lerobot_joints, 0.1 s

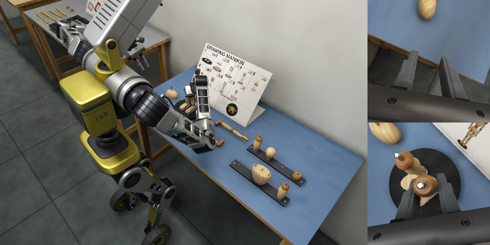R joints 33 16 -46 100 -137 78 -10, 452 19 106, 25 49 -84, 89 -46 -1, 25. L joints 47 87 -65 102 -60 58 -76, 383 352 155, 16 -56 -82, -97 -26 -1, 31. Torso joints 416. Base. Camera -257 -738 979, 45 53 -72, 75 -66 -1
{"right_j1.pos": 33.3, "right_j2.pos": 16.0, "right_j3.pos": -46.3, "right_j4.pos": 100.2, "right_j5.pos": -137.0, "right_j6.pos": 78.0, "right_j7.pos": -10.2, "right_grip.pos": 22, "left_j1.pos": 46.6, "left_j2.pos": 87.1, "left_j3.pos": -64.8, "left_j4.pos": 101.5, "left_j5.pos": -60.1, "left_j6.pos": 58.4, "left_j7.pos": -75.6, "left_grip.pos": 28, "t1.pos": 416.1, "forward.pos": 0.0, "left.pos": 0.0, "turn_left.pos": 0.0}

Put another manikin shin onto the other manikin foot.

{"right_j1.pos": 32.9, "right_j2.pos": 16.2, "right_j3.pos": -46.5, "right_j4.pos": 99.8, "right_j5.pos": -137.1, "right_j6.pos": 77.2, "right_j7.pos": -10.6, "right_grip.pos": 14, "left_j1.pos": 46.6, "left_j2.pos": 87.1, "left_j3.pos": -64.8, "left_j4.pos": 101.5, "left_j5.pos": -60.0, "left_j6.pos": 58.4, "left_j7.pos": -75.6, "left_grip.pos": 28, "t1.pos": 416.1, "forward.pos": -0.1, "left.pos": 0.0, "turn_left.pos": 0.0}
